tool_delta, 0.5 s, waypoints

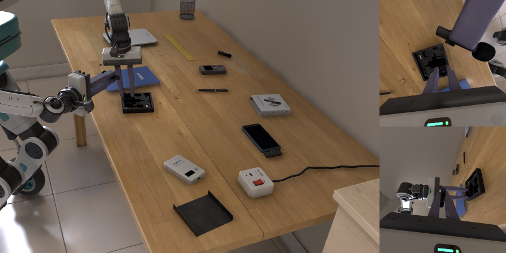R -213 673 1277, 52 0 86, 0 100 0, 14. L -171 777 1364, 10 100 2, -99 10 -4, 25. Base. Camera 817, 4 55 83, 100 -7 0

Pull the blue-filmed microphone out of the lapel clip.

R500500500500500500486 L501501508490501500475 B500500500
